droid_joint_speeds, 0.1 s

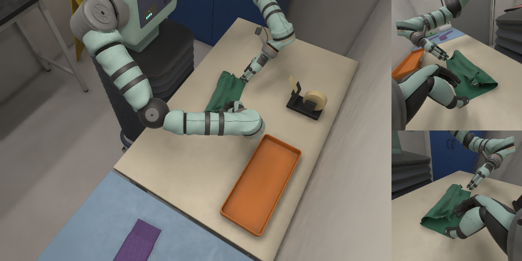R joints 53 26 -39 62 139 -122 -6, 430 -99 42, -59 -5 -81, -9 100 0, 34, tips 13 16 104, 18 63 105, 4 63 105. L joints 50 44 -52 87 130 -85 -11, 409 105 45, -46 -7 -88, -15 99 0, 34, tips 12 -16 104, 18 -63 105, 3 -63 105. Torso joints 271. Base. Camera 659 -655 883, -28 44 -85, 85 53 -1

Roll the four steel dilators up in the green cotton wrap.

[-0.25, 0.14, 0.20, 0.71, -0.62, 0.39, -0.18, 0.57, 0.000, 0.000, 0.000, 0.000, 0.000, 0.000, 0.000, 0.000, 0.000, -0.11, 0.14, 0.08, 0.48, -0.66, 0.35, 0.01, 0.58, 0.000, 0.000, 0.000, 0.000, 0.000, 0.000, 0.000, 0.000, 0.000, 0.000, 0.000, 0.000, 0.00]
